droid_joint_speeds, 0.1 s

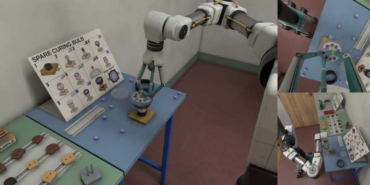R joints 101 48 -89 134 93 -90 92, 470 -116 121, 6 3 -100, 99 -11 5, 12, tips 0 -12 199, 10 6 200, -11 7 199. Torso joints 284. Base. Camera 100 528 644, 45 -69 -57, -83 -55 0

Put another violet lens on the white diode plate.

[-0.01, 0.02, 0.00, 0.01, -0.01, 0.01, 0.00, 1.00, 0.000, -0.013, 0.008, 0.020, 0.010, 0.010, -0.023, 0.008, 0.011, 0.000, 0.000, 0.000, 0.00]
